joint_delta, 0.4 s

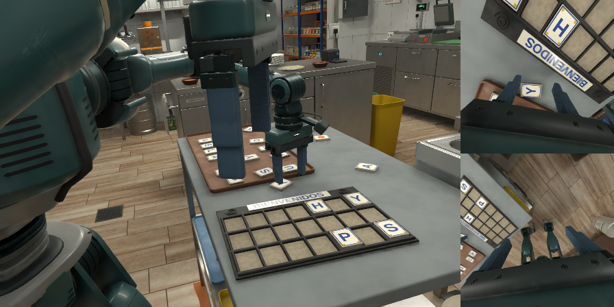R joints 99 21 -67 96 -78 115 -101, 412 -61 302, 0 0 -100, 0 -100 0, 110. L joints 91 78 -103 110 86 -79 -9, 392 392 52, 0 0 -100, -65 -76 0, 64. Torso joints 410. Base. Camera 488 -353 404, -29 89 -36, 96 28 -9

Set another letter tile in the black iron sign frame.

L480561494511487521537500 B500500500
